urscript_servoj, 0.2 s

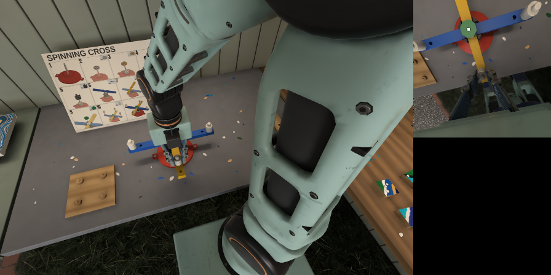R joints -29 2 -6 137 1 41 21, 306 116 129, -1 0 -100, 0 -100 0, 22. Torso joints 370. Base. Camera -9 115 647, 57 -16 -81, -28 -96 0
servoj([-0.4979, 0.0392, -0.1081, 2.3980, 0.0148, 0.7091, 0.3744])
rq_move(213)
set_torso([0.370])
set_base([0.000, 0.000, 0.0000])

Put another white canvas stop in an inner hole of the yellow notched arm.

servoj([-0.4966, 0.0531, -0.1075, 2.4053, 0.0178, 0.6869, 0.3716])
rq_move(232)
